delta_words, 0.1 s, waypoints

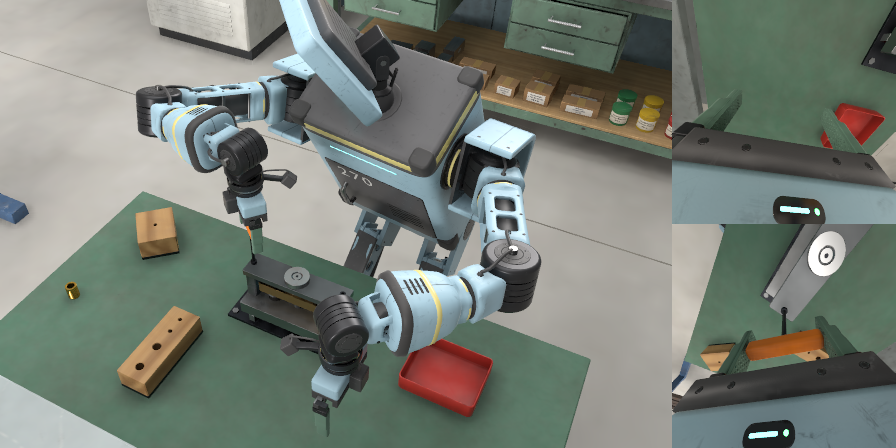R -173 979 1013, -1 100 1, 36 1 -93, 83. L 8 1030 649, 0 100 0, 45 0 89, 110. Base. Camera 1212, 0 69 73, 100 0 0

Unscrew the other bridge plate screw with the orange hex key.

R right 0 ccw 36 tipright 1 close 10 L down 1 B500500500
